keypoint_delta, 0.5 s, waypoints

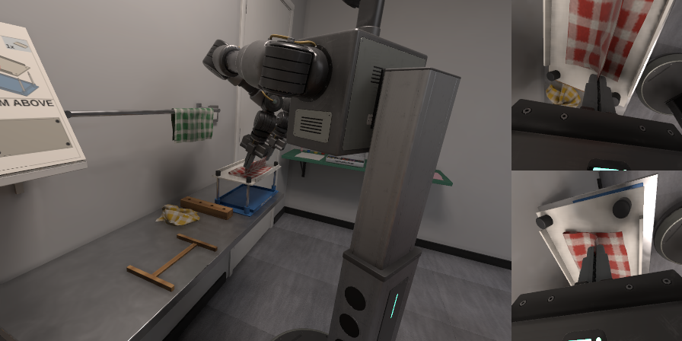R 77 289 1259, -34 93 12, 85 36 -39, 2. L -18 278 1043, -29 93 25, 84 37 -39, 2. Base. Camera 487, 2 28 96, 100 -7 0

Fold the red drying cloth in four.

R511523496495497503503501499 L515531493502502500495498503 B500500500
